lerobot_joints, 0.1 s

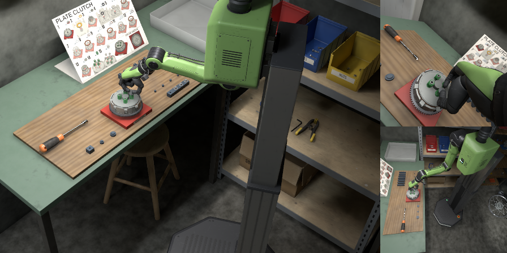R joints -5 10 106 -65 17, 460 -226 966, 0 0 -100, 98 -22 0, 3, tips 19 33 106, 18 59 108, 7 45 70, -10 41 62. Torso joints 930. Base. Camera -79 1304 2317, 14 -71 -69, -97 -22 4
{"j1.pos": -4.7, "j2.pos": 9.8, "j3.pos": 105.7, "j4.pos": -65.3, "j5.pos": 16.8, "grip.pos": 4, "thumb_x.pos": 18.9, "thumb_y.pos": 33.3, "thumb_z.pos": 106.2, "index_x.pos": 18.2, "index_y.pos": 58.8, "index_z.pos": 108.2, "middle_x.pos": 6.7, "middle_y.pos": 44.6, "middle_z.pos": 69.6, "ring_x.pos": -9.9, "ring_y.pos": 41.0, "ring_z.pos": 61.6, "t1.pos": 930.0, "forward.pos": 0.0, "left.pos": 0.0, "turn_left.pos": 0.0}

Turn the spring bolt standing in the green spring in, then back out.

{"j1.pos": -4.7, "j2.pos": 9.8, "j3.pos": 105.7, "j4.pos": -65.2, "j5.pos": 16.8, "grip.pos": 3, "thumb_x.pos": 11.1, "thumb_y.pos": 33.8, "thumb_z.pos": 106.1, "index_x.pos": 25.9, "index_y.pos": 58.1, "index_z.pos": 108.2, "middle_x.pos": 6.7, "middle_y.pos": 44.6, "middle_z.pos": 68.8, "ring_x.pos": -9.9, "ring_y.pos": 41.5, "ring_z.pos": 61.2, "t1.pos": 930.1, "forward.pos": 0.0, "left.pos": 0.0, "turn_left.pos": 0.0}
